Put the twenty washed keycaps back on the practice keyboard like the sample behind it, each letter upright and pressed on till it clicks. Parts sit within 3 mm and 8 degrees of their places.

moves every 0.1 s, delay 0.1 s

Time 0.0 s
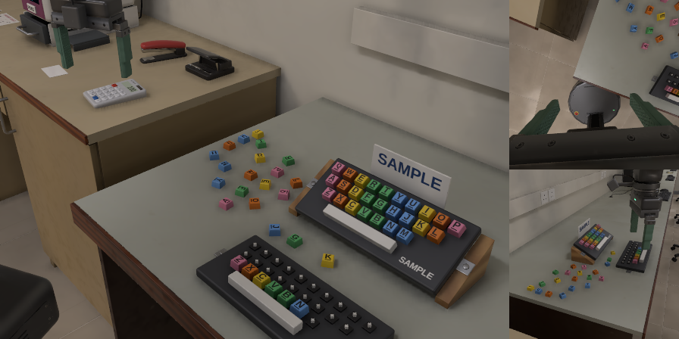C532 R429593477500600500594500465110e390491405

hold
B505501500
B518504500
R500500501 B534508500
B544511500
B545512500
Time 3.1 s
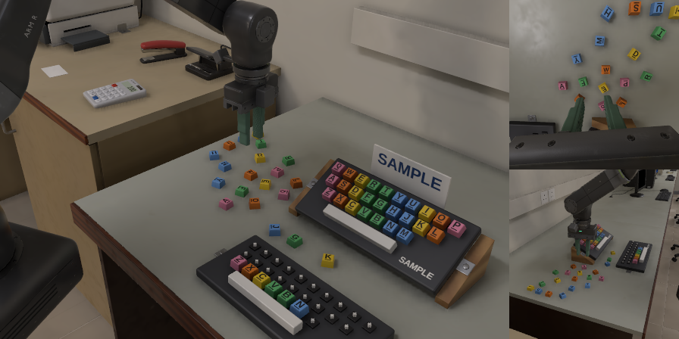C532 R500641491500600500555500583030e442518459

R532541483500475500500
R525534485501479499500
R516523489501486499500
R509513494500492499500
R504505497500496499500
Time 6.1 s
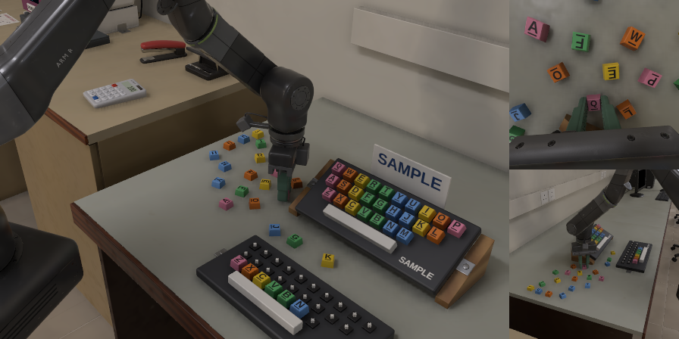C532 R513664485500600500524500597020e458535463

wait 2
R499493499
R499485499
R498478496500505500500
R496475491500511500500
R494475484500520500500
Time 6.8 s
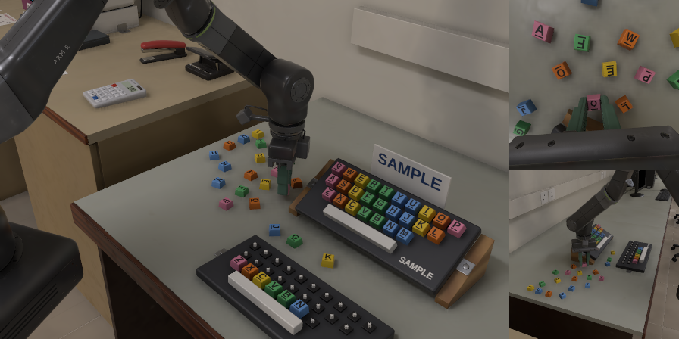C532 R513659484500600500527500596020e456531461

R492478479499528500500
R490485474499535500500
R489492471500539500500
R489496469500541500500
R489498469500542500500
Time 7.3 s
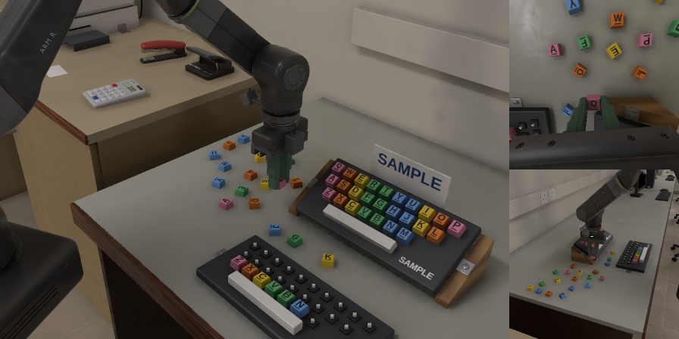C532 R509650473500600500573500569020e451522453

R489499469500542500500
R488500469500541500500
R488499469500541500500
R489499469499542500500
R489499469499542500500
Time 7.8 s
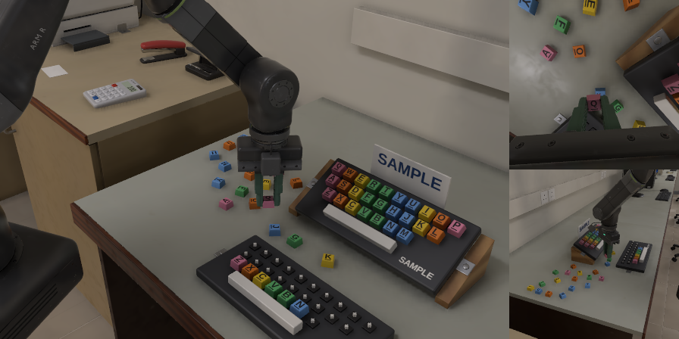C532 R504650456500600501600500498020e450516444

R489500469500540500500
R490501473500536500500
R492504478500530500500
R494507485500521500500
R496507491500513500500
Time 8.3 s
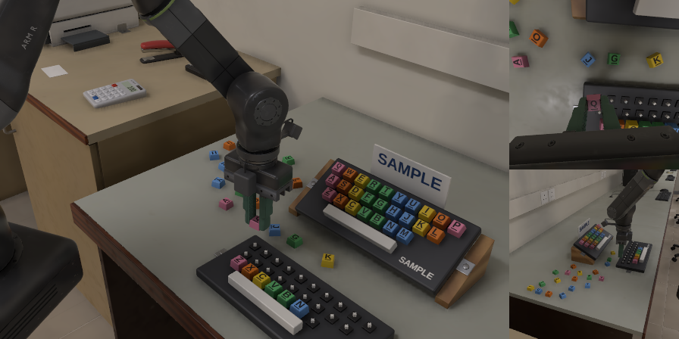C532 R499651441500600500576500435020e450514437

R497504495
hold
R499500500500500500500
hold
hold
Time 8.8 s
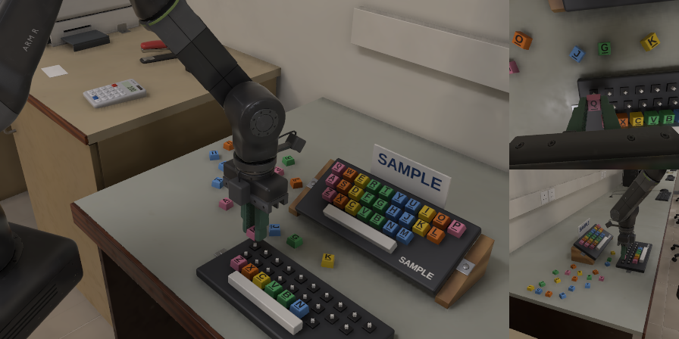C532 R498653439500600500568500426020e452514436

R500505500
R500511500
R499512500
R498509500
R499508500
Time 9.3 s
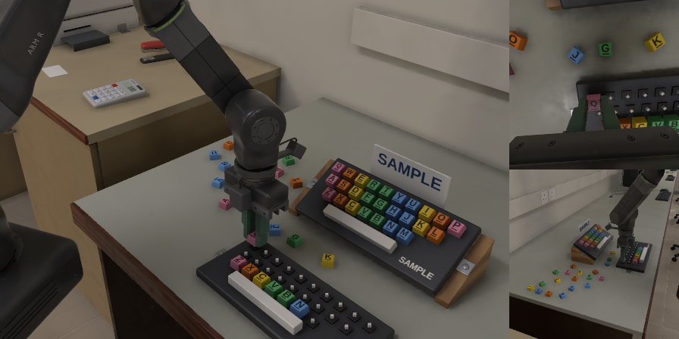C532 R499657439500600500568500426020e454517438

R499508500
R499508499
R499510500
R499511500
hold
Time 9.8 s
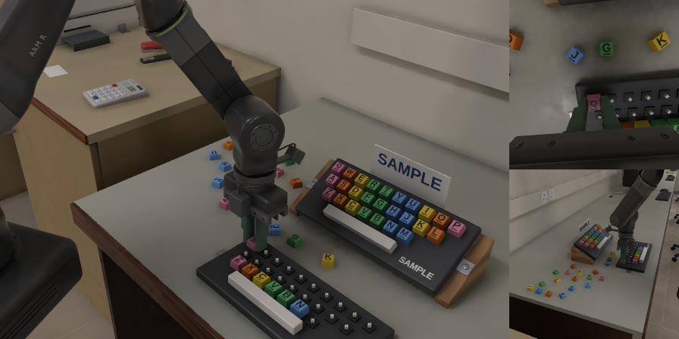C532 R498659439500600500568500427020e456518438

hold
R499505500
R499500500500501500510
R499499500500501500504
R499499500500500500500
hold
